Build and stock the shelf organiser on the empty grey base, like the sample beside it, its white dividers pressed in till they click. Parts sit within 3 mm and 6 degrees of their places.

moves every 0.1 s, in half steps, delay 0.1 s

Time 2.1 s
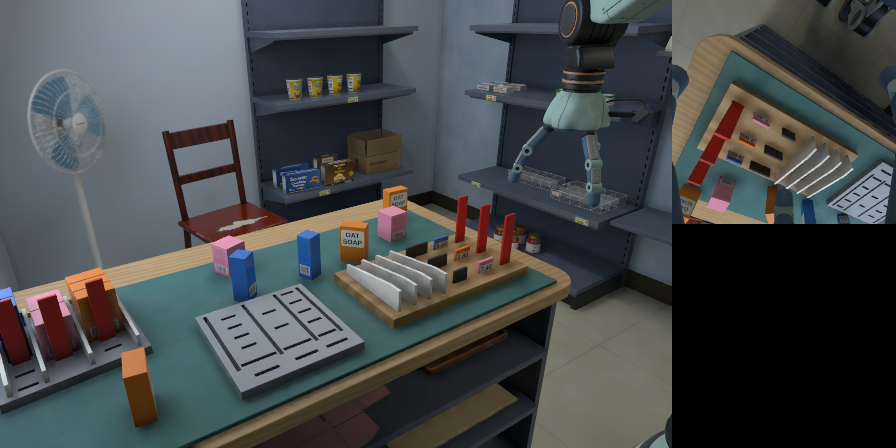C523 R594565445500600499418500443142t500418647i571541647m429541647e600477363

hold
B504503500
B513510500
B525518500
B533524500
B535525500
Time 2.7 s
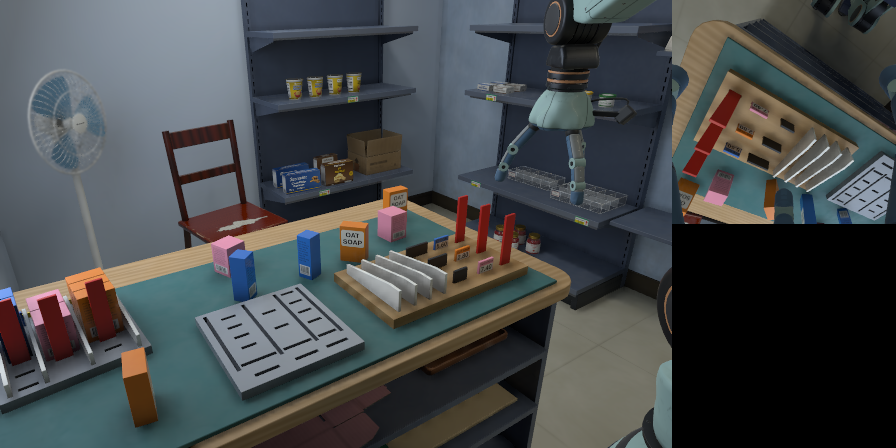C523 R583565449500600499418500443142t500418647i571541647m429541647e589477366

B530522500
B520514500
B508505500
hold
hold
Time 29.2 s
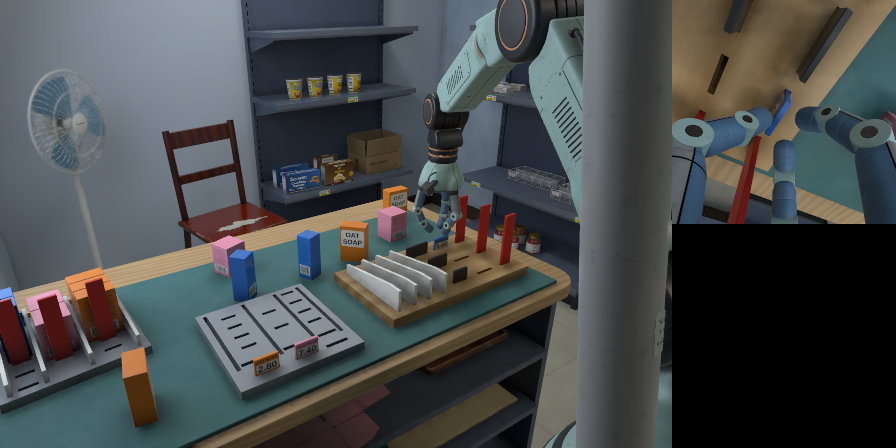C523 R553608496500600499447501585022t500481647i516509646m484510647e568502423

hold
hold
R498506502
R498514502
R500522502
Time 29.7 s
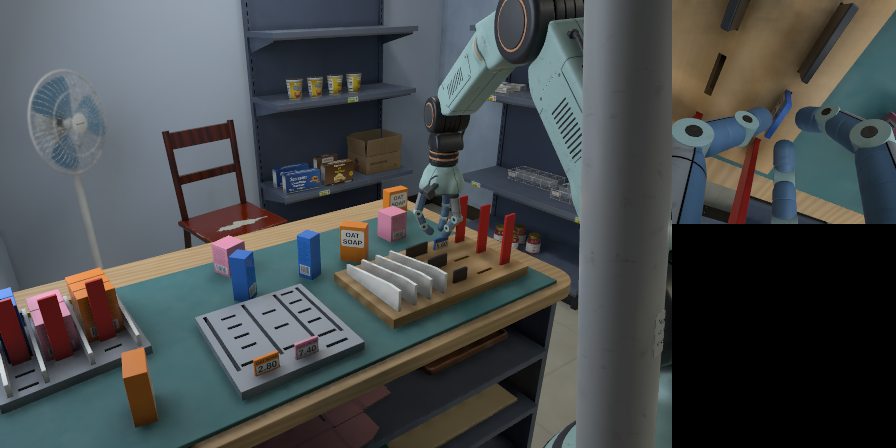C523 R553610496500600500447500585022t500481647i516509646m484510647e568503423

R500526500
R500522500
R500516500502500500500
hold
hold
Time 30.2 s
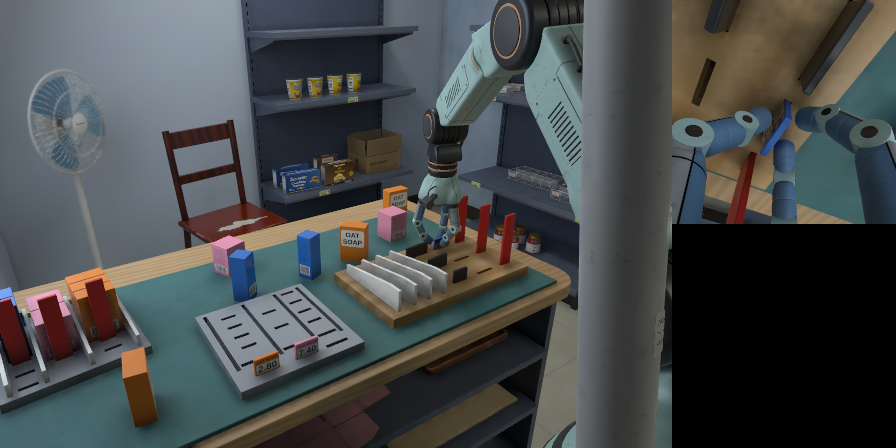C523 R553615496500600500447500585022t500481647i516509646m484510647e567504425

hold
Rt500505500i496498500m504497500
hold
Rt500505500i496498500m505497500
Rt500505500i496498500m505497500
Rt500505500i496498500m505497500
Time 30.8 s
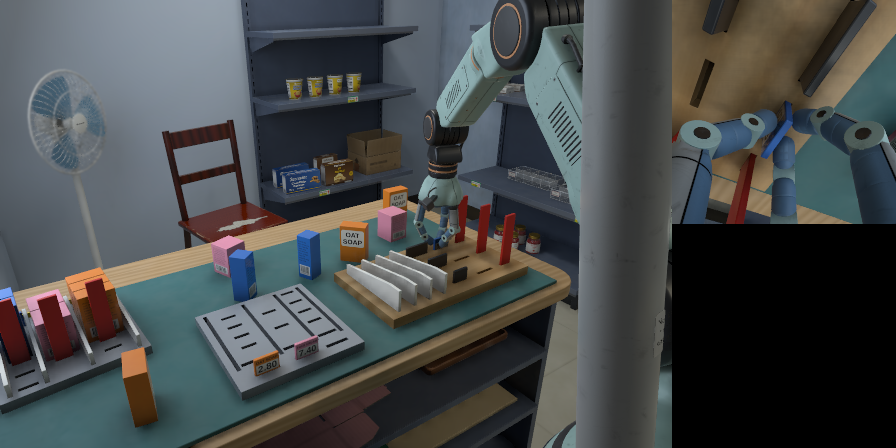C523 R553615496500600500447500585013t500486647i513507647m487507647e567504425

Rt500500499i496497500m501499500
Rt500499499i495497499
Ri495496499
Rt500505498i497497498m506496497
Rt500512495i491494493m513492492
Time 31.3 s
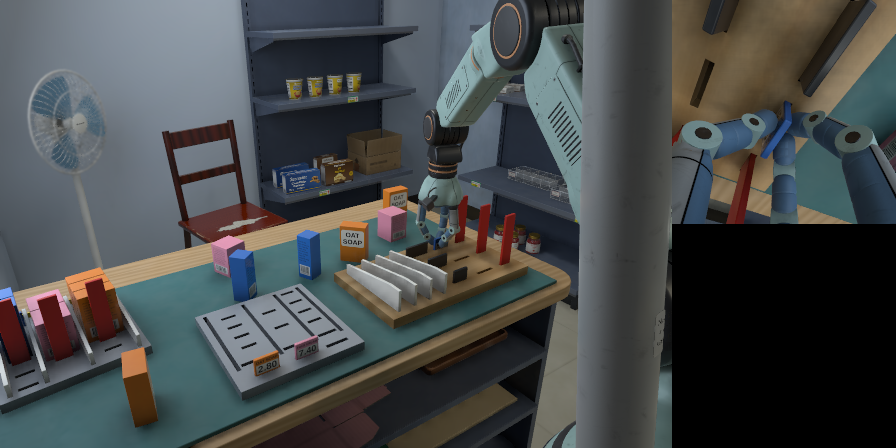C523 R553615496500600500447500585008t500485647i508505647m490506647e567504425

Rt500517491i485490488m519489487
Rt500517491i483489488m517489488
R500496500i484489488m515489489
R500486500
R500470500m515488489
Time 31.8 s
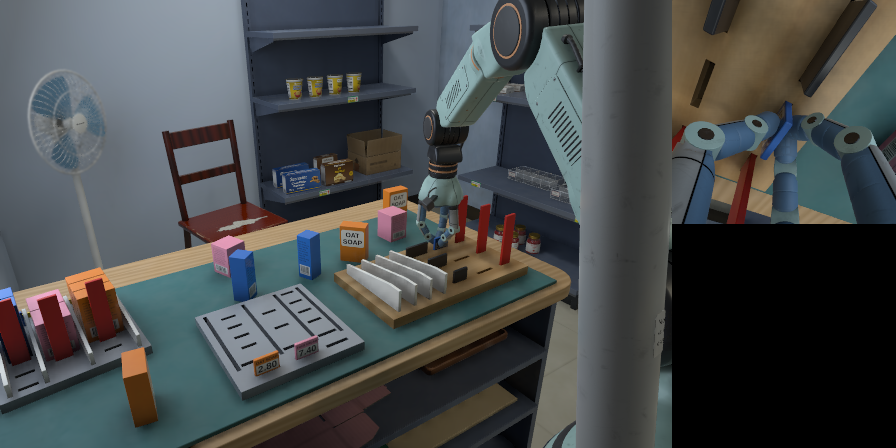C523 R553615496500600500447500585002t500488646i506505645m494505645e567504425

R498452500i485488489
R492444489
R482446471498500502500
R469456453
R455468437497500504500m514487489
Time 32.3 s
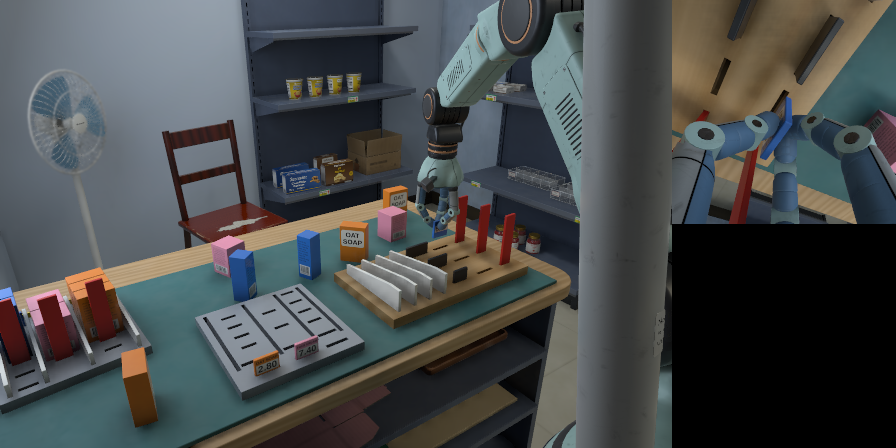C523 R551603493499600500447500585002t500488646i506504645m495504645e568498419

R446480425497500504500
R445492419497500504500i483489488m517489488
R442496414495500505500
R440498412495500505500
R440498414495500505500
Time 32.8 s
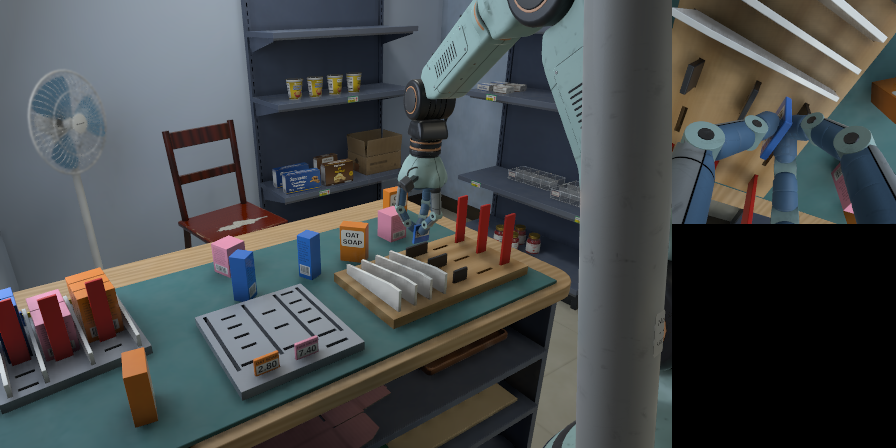C523 R537598473496600498447499585002t500488646i506504645m495504645e566490405

R440498414495500505500
R440498412497500506500
R440498412497500506500
R442498414495500505500
R440500412495500505500
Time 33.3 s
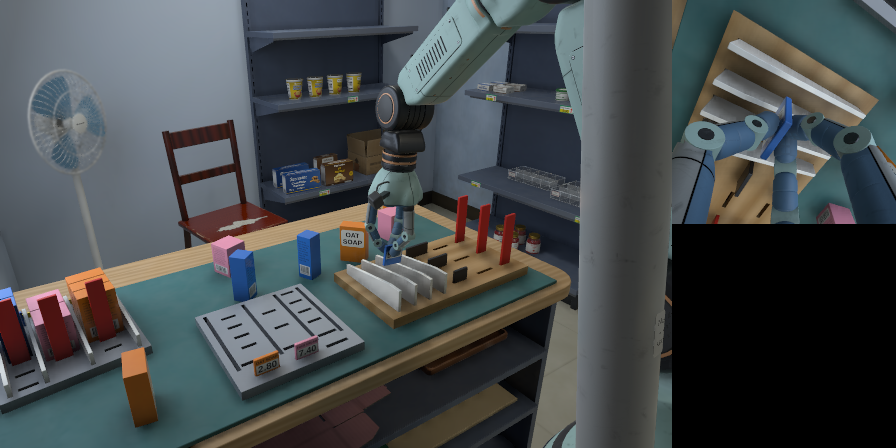C523 R521597449492600496448499585002t500488646i506504645m495504645e565484393

R440500414495500505500
R440500414495500505500
R444506417497500506500
R447516421497500506500
R455528435495500505500
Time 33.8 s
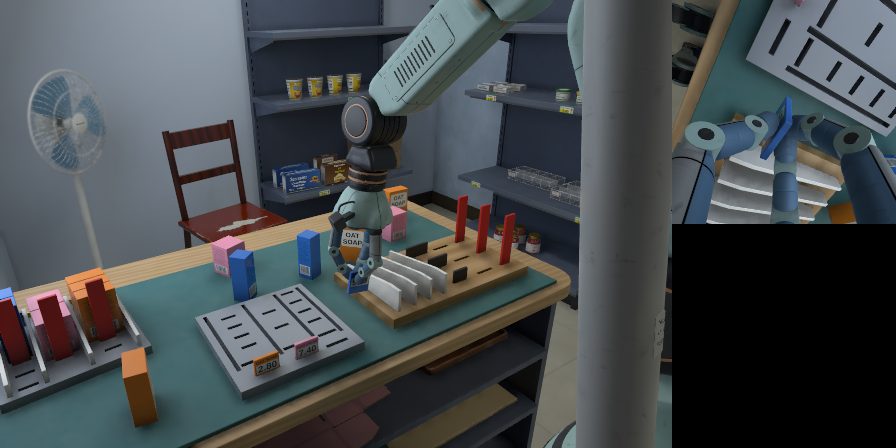C523 R504598425488599494448499585002t500488646i506504645m495504645e564482385

R466542455
R480544475
R491532491
R498518498
hold
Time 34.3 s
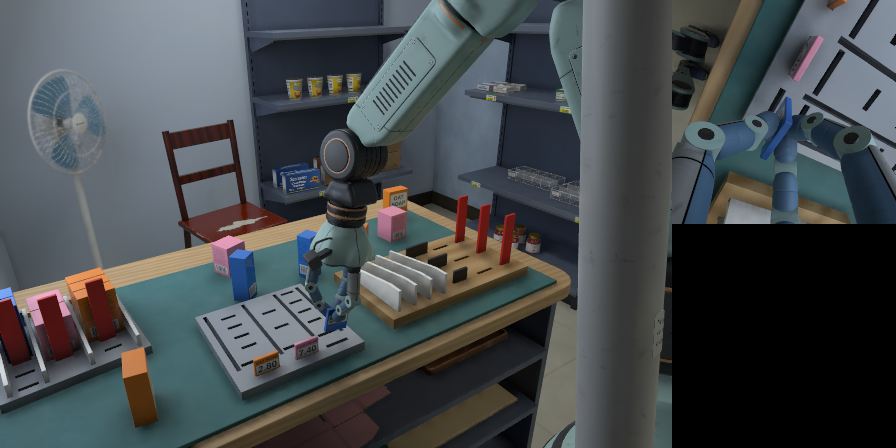C523 R497607414486599492448500585002t500488646i506504645m495504645e558484387

hold
hold
R500508500498500500500
R500516500496500499500
R500516500496500497500
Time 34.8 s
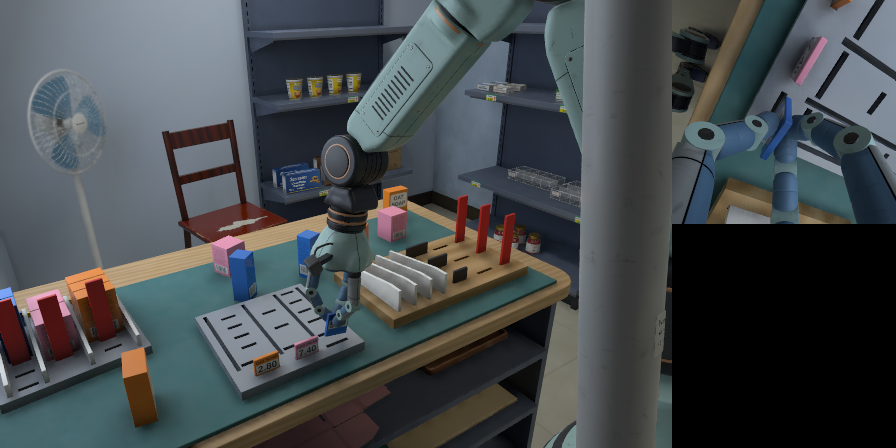C523 R497609414486599490448501585002t500488646i506504645m495504645e557485387

R500514500496500497500
R500514498
R500514500
hold
R502504502
